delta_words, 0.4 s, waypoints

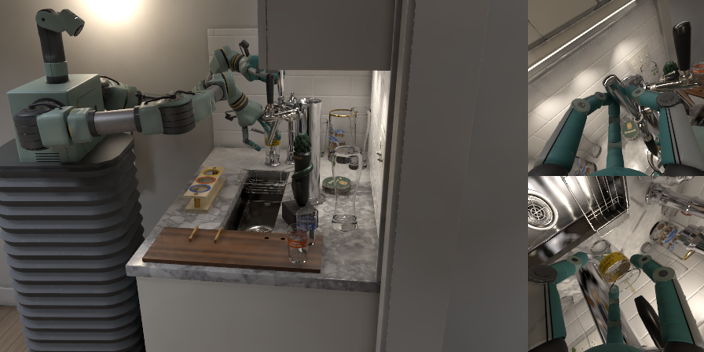R 6 492 1604, 57 78 27, 69 -63 35, 67, tips 0 -53 147, 32 14 152, -33 14 153. L 43 289 1601, 77 12 -62, -62 -1 -78, 14, tips 0 24 146, 4 -9 146, -8 -8 144. Base. Camera 678, -1 37 93, 100 2 0

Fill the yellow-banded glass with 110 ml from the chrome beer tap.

R left 1 away 1 cw 1 close 14t500501500i486497498m514498498 L left 8 down 2 away 7 tipnear 5 tipright 5 close 14t500482492i487519487m511514491 B500500500
